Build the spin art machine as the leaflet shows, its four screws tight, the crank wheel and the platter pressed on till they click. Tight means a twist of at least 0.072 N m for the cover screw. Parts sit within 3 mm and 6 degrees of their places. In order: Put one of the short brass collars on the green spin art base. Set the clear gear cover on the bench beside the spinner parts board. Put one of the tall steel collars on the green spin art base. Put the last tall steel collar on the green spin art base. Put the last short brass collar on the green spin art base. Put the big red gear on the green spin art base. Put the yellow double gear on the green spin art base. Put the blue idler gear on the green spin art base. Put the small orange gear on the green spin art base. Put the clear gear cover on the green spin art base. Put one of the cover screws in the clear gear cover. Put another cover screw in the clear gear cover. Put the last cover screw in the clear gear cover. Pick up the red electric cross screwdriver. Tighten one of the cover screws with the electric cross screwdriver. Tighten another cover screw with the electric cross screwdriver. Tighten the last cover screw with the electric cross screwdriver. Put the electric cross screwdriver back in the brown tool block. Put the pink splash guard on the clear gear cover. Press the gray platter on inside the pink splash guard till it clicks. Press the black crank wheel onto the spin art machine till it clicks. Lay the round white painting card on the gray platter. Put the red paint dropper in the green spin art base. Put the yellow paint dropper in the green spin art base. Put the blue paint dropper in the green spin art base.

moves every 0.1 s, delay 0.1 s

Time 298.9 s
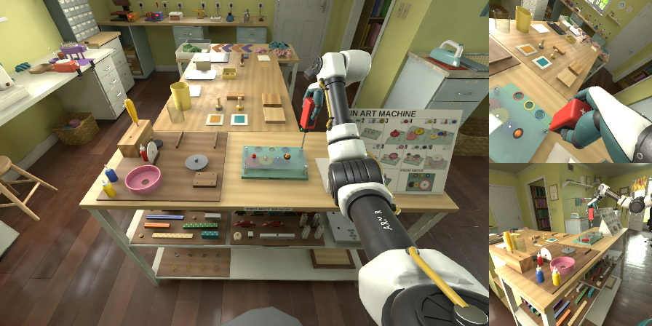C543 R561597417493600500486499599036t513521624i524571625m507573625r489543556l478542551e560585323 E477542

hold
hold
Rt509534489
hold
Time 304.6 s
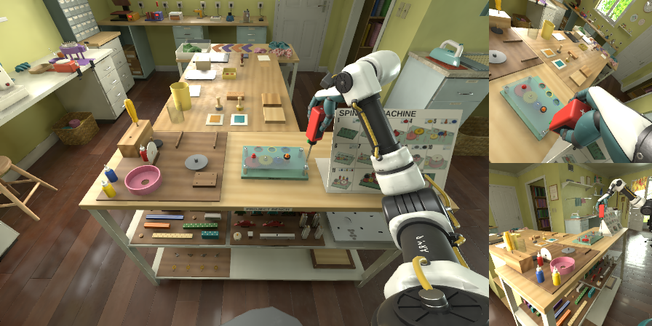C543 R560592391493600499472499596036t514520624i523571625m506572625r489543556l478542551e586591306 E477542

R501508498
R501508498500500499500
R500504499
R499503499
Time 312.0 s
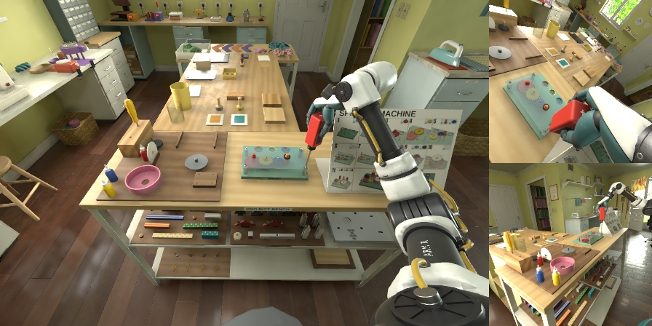C543 R560597391493600498465499594036t513520624i524569625m508572625r490543556l478542551e588592304 E477542

R499495500500490500500
R499495499500492500500t515537486i497483495
R498495498501495500500
R498495498501497500500
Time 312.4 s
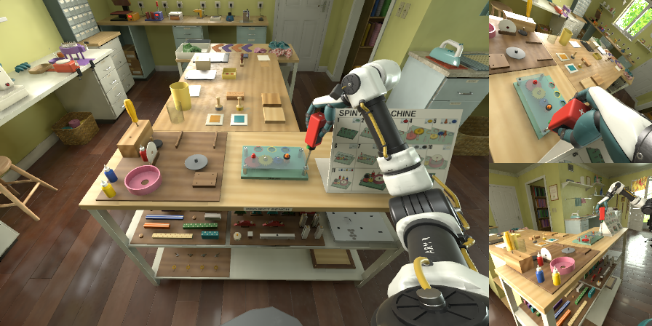C543 R560597391494600497451499587036t519520624i523571626m507571625r490543556l478542551e588590304 E477542

R498495498500498500500t511536487
R499495498500499500500
R499495498500499500500t509536487m499485494
R499494498
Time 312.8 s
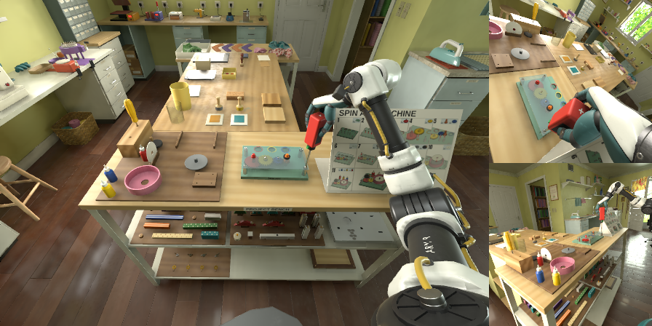C543 R560597391494600497447499585036t520520624i522571626m506571625r490543556l478542551e588590305 E477542

Rt507536487
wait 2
R499494498500500500500t506536487
hold
R499494498500499500500t505535488
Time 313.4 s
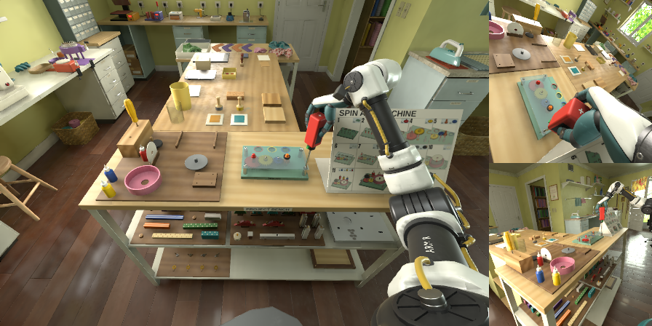C543 R560597391494600497446499584036t520520624i522571626m506571625r490543556l478542551e588590305 E477542

hold
Rt504535488
R500494498500500499500
Rt503535488i499483495m500486495
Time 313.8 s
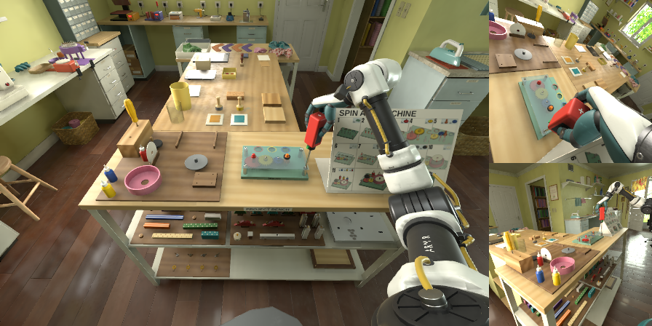C543 R560597391494600497444499583036t520520624i522571626m506571625r490543556l478542551e588590305 E477542

hold
Rt502535488
hold
R499494497t501534488i499482495
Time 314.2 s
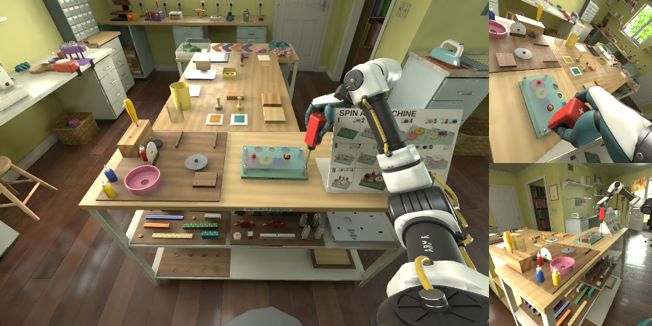C543 R560597391494600497444500583036t520521624i522572626m506571625r490543556l478542551e588590305 E477542

hold
Rt499534488
hold
hold
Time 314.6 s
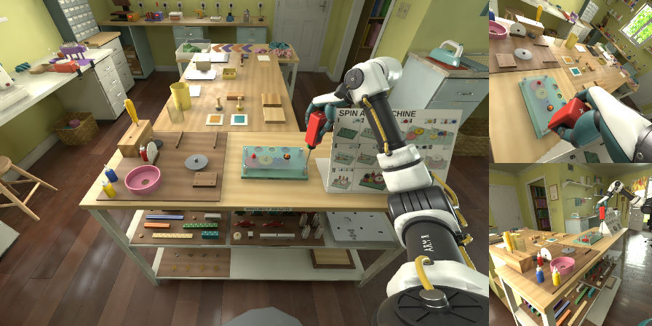C543 R560596391495600497444500583036t519521624i522572626m506571625r490543556l478542551e588590306 E477542

R499498499
hold
hold
Rt499534488i500482495
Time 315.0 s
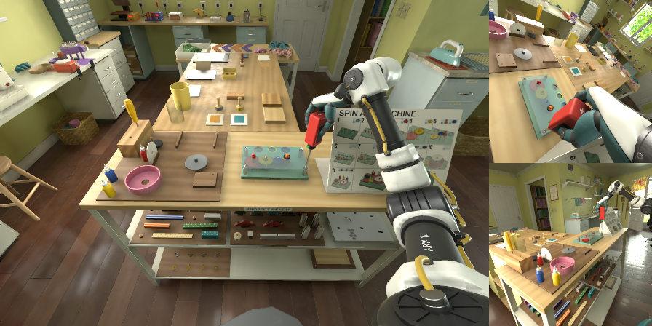C543 R560596391494600497444500583036t518521624i522572626m506571625r490543556l478542551e587590306 E477542

hold
hold
R500488501500501500500
R500479505500503500500i498483495m499483493
